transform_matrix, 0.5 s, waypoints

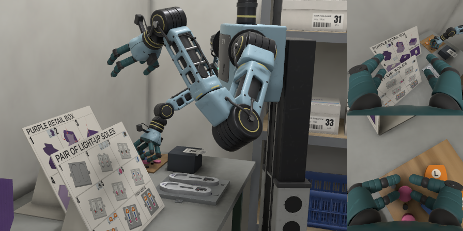R 372 -319 31, 40 32 -86, 62 -78 0, 13, tips 18 -15 108, 19 14 108, -19 18 109, -19 -18 109. L 411 198 454, 44 -69 -57, -85 -53 0, 85, tips 19 51 131, 19 -51 131, -19 -51 131, -19 51 131. Base. Camera 383 1582 592, -7 -98 -19, -100 6 3
right matrix: 0.674 0.622 0.398 0.372 0.536 -0.783 0.316 -0.319 0.508 0.000 -0.861 0.031; gripper: 0.013; thumb: 0.018 -0.015 0.108; index: 0.019 0.014 0.108; middle: -0.019 0.018 0.109; ring: -0.019 -0.018 0.109
left matrix: 0.305 -0.846 0.436 0.411 -0.485 -0.533 -0.694 0.198 0.820 0.000 -0.573 0.454; gripper: 0.085; thumb: 0.019 0.051 0.131; index: 0.019 -0.051 0.131; middle: -0.019 -0.051 0.131; ring: -0.019 0.051 0.131
base: 0.000 0.000 0.000

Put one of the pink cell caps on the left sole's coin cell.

right matrix: 0.670 0.629 0.394 0.381 0.541 -0.777 0.321 -0.308 0.508 -0.002 -0.861 0.044; gripper: 0.010; thumb: 0.019 -0.013 0.107; index: 0.019 0.011 0.107; middle: -0.019 0.012 0.106; ring: -0.019 -0.012 0.106
left matrix: 0.305 -0.846 0.436 0.412 -0.485 -0.532 -0.694 0.198 0.819 0.000 -0.573 0.454; gripper: 0.086; middle: -0.019 -0.052 0.131
